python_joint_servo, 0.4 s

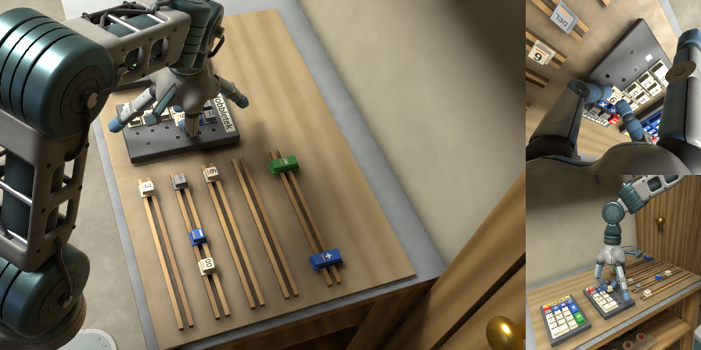R joints 3 -55 15 108 -14 49 -39, 417 344 66, -5 20 -98, -23 95 21, 14, tips 0 -15 157, 114 0 147, 0 18 157, -109 0 150. Torso joints 529. Camera 406 -336 865, 14 56 -82, 99 -10 10
arm.servo_j([0.047, -0.968, 0.261, 1.879, -0.248, 0.852, -0.685])
arm.gripper.move(0.014)
arm.move_thumb(0.000, -0.015, 0.157)
arm.move_index(0.114, 0.000, 0.147)
arm.move_middle(0.000, 0.018, 0.157)
arm.move_ring(-0.109, 0.000, 0.150)
torso.move(0.529)

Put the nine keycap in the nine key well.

arm.servo_j([0.050, -0.973, 0.267, 1.890, -0.243, 0.834, -0.692])
arm.gripper.move(0.000)
arm.move_thumb(0.000, -0.012, 0.155)
arm.move_index(0.114, 0.000, 0.146)
arm.move_middle(0.000, 0.012, 0.154)
arm.move_ring(-0.108, 0.000, 0.151)
